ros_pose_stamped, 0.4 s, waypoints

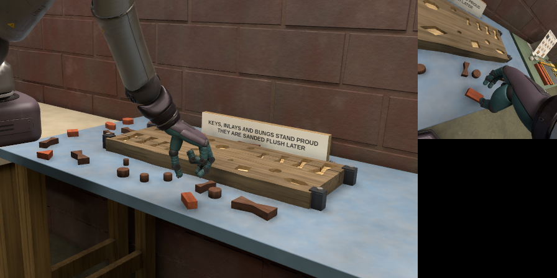R 448 -187 84, 0 0 -100, 91 -42 0, 33, tips 14 23 124, 24 71 125, 6 71 125, -10 40 66, -21 39 60. Base. Camera -226 -942 444, 67 69 -27, 72 -69 3
pose: {position: {x: 0.4477, y: -0.1873, z: 0.0845}, orientation: {x: -0.844, y: -0.536, z: 0.000, w: 0.002}}
gripper: {position: 0.0333}
thumb: {thumb_x: 0.0145, thumb_y: 0.0229, thumb_z: 0.1242}
index: {index_x: 0.0240, index_y: 0.0710, index_z: 0.1252}
middle: {middle_x: 0.0060, middle_y: 0.0713, middle_z: 0.1254}
ring: {ring_x: -0.0097, ring_y: 0.0402, ring_z: 0.0662}
little: {little_x: -0.0213, little_y: 0.0392, little_z: 0.0595}
base: {forward: 0.0000, left: 0.0000, turn_left: 0.000}

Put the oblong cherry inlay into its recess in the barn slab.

pose: {position: {x: 0.4476, y: -0.1877, z: 0.0197}, orientation: {x: -0.842, y: -0.540, z: 0.000, w: 0.002}}
gripper: {position: 0.0336}
thumb: {thumb_x: 0.0146, thumb_y: 0.0227, thumb_z: 0.1243}
index: {index_x: 0.0241, index_y: 0.0712, index_z: 0.1252}
middle: {middle_x: 0.0060, middle_y: 0.0715, middle_z: 0.1254}
ring: {ring_x: -0.0097, ring_y: 0.0402, ring_z: 0.0657}
little: {little_x: -0.0209, little_y: 0.0391, little_z: 0.0589}
